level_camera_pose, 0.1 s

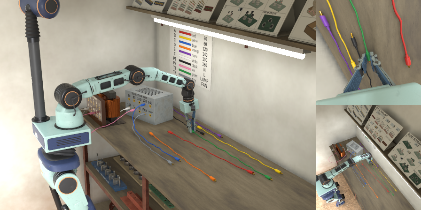R 193 943 2409, 12 99 10, -88 16 -46, 13. Base. Camera 966, 0 31 95, 100 1 0
R548736852512599510412516454013 B500500500

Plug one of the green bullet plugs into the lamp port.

R548735852512599510412516455000
